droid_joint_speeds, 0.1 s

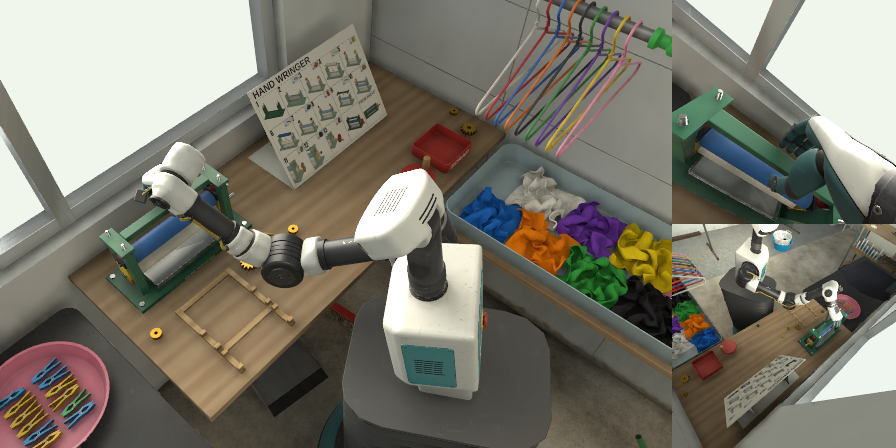R joints 76 -9 75 -25 -106 21, 679 -212 189, 0 0 -100, 88 -48 0, 43, tips 15 18 125, 21 75 125, 4 75 125, -13 76 122, -27 78 110. Torso joints 194. Base. Camera 105 597 1255, 12 -61 -78, -98 -20 0

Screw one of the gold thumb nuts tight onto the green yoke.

[0.14, -0.01, 0.10, -0.07, -0.08, -0.09, 0.57, 0.000, 0.009, 0.000, 0.000, 0.000, 0.000, 0.000, 0.000, 0.000, 0.000, 0.000, 0.000, 0.000, 0.000, 0.000, 0.000, 0.000, 0.000, 0.00]
